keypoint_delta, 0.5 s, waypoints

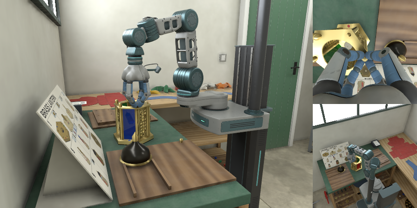R -84 213 890, 0 100 1, -42 1 -91, 9, tips 0 -14 156, 14 0 156, 0 14 156, -14 0 156. Base. Camera 394, 0 24 97, 100 1 0

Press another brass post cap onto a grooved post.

R500500500503500506497500493t500497500i503500500m500503500r497500500 B500500500
